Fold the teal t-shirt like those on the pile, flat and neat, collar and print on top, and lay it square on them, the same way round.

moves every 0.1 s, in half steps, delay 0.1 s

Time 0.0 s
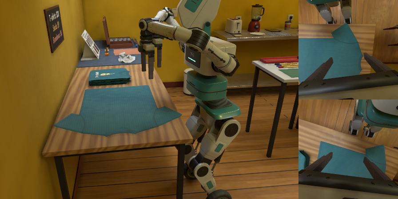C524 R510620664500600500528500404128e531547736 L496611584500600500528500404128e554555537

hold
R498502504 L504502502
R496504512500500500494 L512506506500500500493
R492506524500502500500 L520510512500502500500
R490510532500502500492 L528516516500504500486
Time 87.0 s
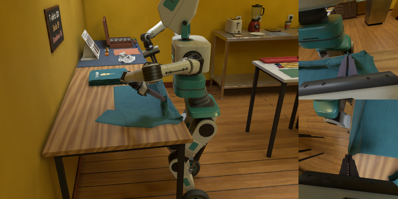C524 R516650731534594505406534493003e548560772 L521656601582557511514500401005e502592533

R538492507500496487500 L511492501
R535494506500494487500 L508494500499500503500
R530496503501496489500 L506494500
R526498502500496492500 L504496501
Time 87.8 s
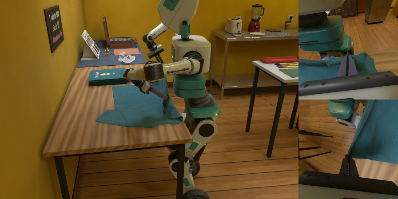C524 R528648733546588507412547488003e552562773 L524654602580559511514500401005e504590531

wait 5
R504504501
R511508501 L503502501e497492505
R515512500 L504502501e497494505
R517516501 L504502501
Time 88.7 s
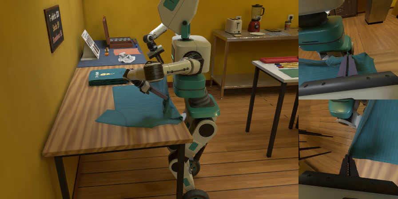C524 R529649733546588507413547488003e552562773 L525654602580559511514500401005e504589532

R519522500 L504504501
R519524500 L504504501
R519528500498500501500 L504504501
R516530499 L504504501
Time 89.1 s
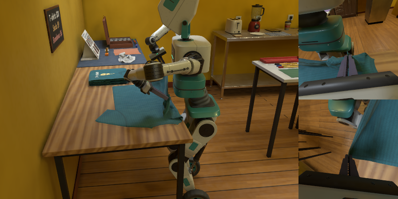C524 R533653733546588507413547488003e554565775 L526655602580559511514500401005e504589532

R508532500e490508501 L503504501
R502532499 L503504501
R495530497 L501504502499502498500
R491526497500502500500
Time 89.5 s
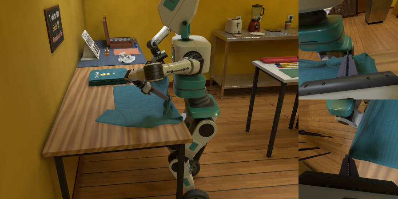C524 R536660733546588506413547488003e553568776 L526656602580559511514500401005e504590532

R484516497501502497500 L497500499
R480504496 L496500499
R473496494501500496500 L494502500
R465496494 L494502500499500498500
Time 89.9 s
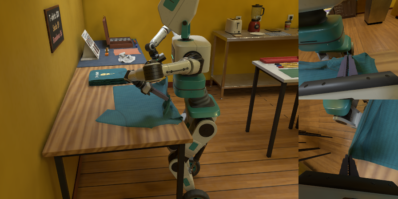C524 R533664733548588507413548489003e547570776 L526656602581558510513500401005e503590532

R460496494499500496500 L493502498
R460498494501500496500 L493500498
R460500494501500496500 L491500499501500497500
R462504493500500494500 L491502499
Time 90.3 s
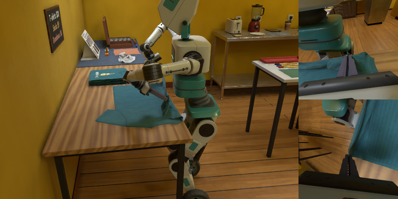C524 R524663731551586507415551489003e536567772 L524656602581558510513500401005e502591533

R462510493500500494500 L489504499501500497500
R463514495501500496500 L489506497499500496500
R465514494501500496500 L489508497499500496500
R467516494500500494500 L487508500501500496500
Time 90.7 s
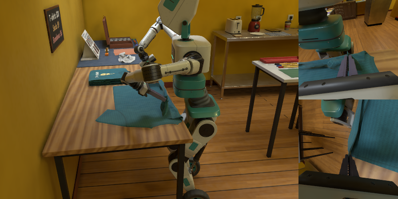C524 R516665730555583508418555489003e525565766 L522657602582556511513500401005e501592534

R467518496 L485510498
R470520497499500496500 L485510498501500497500
R474520498501500496500 L487510498
R478518496 L489508497499500498500
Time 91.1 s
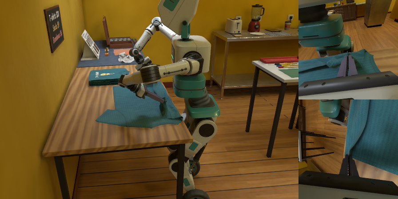C524 R509669729558581508420559489003e516567760 L519659601584553511513500401005e500594536

R482516497499500498500 L489508499499500498500
R487514498499500498500 L491506499499500498500
R491512499 L493504498499500498500
R494508500 L496504499
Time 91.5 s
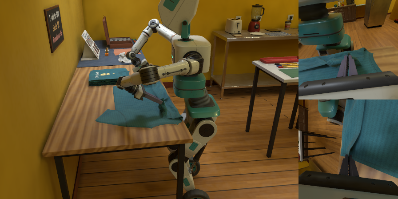C524 R505672728561579508422561489003e510570757 L517661601585552511513500401005e499595537

R498504501500500500500
hold
hold
hold
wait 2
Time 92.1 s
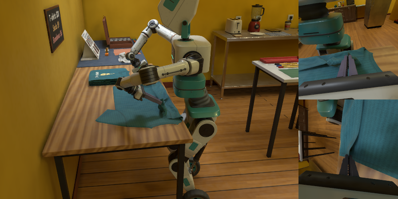C524 R504673728561579508422561489003e509571756 L516661601585552511513500401005e498596537

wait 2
R496502499 L498500501
R489504499
R485508500501500502500 L497502499
R485510500 L497502499501500497500
R485510500499500503500 L497502499
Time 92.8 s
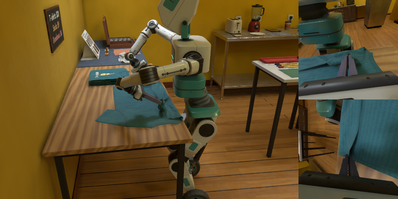C524 R502674728560579508421561490003e508571755 L516661601585552511513500401005e498596538

R485508498499500504500 L496502499
R487506500
R490506501501500502519 L497502499
R494504500 L497502499
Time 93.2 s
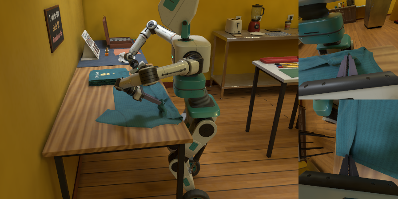C524 R499676728559581508420559489003e507572755 L515662601585551511513500401005e498597538

L498502501
R498500501 L498502501
R496498501 L496502499499498498500
R494498500501500502500 L496502499
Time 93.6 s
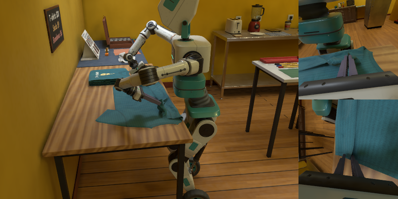C524 R498677728558581508420559489022e506573754 L515662601585551511513500401005e498597538

R491498499499500503503 L497502499
R489496499499500504500 L496504499502500499500
R485494500500500506503 L491506499501500497500e494500506
R479488498499500511500 L487508498
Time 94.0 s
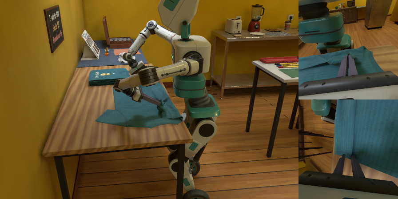C524 R496676728557582508419557489025e506572754 L514663601586550512514500401005e498598539

R472484498498500515504 L482512497501500497500
R468480497497500518500 L482514495501500496500
R463478495497500518500 L480514496500502494500
R460480494497500518500 L478514496
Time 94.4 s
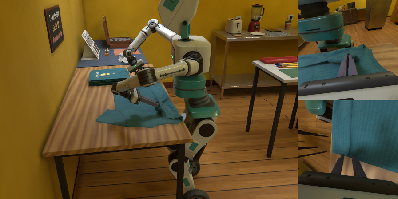C524 R491673728548588507413548489032e509569756 L510665600587547513514501401005e496599541

R460482494497500518500 L478514496501500496500
R458484494498500520500 L478514496
R456486493498500521503 L480514496501500496500
R453488492498498521500 L478514496
